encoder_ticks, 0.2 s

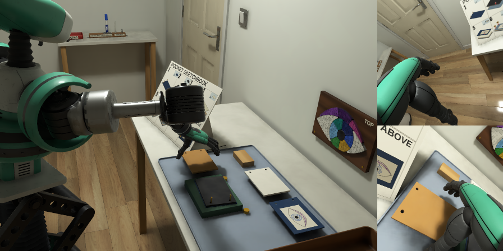R joints 110 47 -126 108 -134 65 -72, 548 -220 62, 4 1 -100, 89 -46 3, 96, tips 15 -24 116, 21 118 116, 4 119 118, -13 119 114, -29 116 94. L joints 6 75 50 113 83 -104 12, 384 458 386, 0 0 -100, -100 0 0, 96, tips 15 12 123, 21 -106 124, 4 -106 125, -13 -107 122, -28 -104 102. Torso joints 228. Base. Camera -329 -978 771, 66 60 -45, 69 -72 3
3300,2582,610,3279,520,2783,1225,96,15,-24,116,21,118,116,4,119,118,-13,119,114,-29,116,94,2122,2900,2615,3337,2992,869,2182,96,15,12,123,21,-106,124,4,-106,125,-13,-107,122,-28,-104,102,228,0,0,2048

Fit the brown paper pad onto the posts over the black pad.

3291,2578,610,3273,514,2779,1233,96,15,-24,116,21,119,116,4,119,117,-13,119,114,-29,116,93,2122,2900,2616,3337,2993,868,2182,96,15,12,123,21,-106,124,4,-106,125,-13,-107,122,-28,-104,102,228,0,0,2048
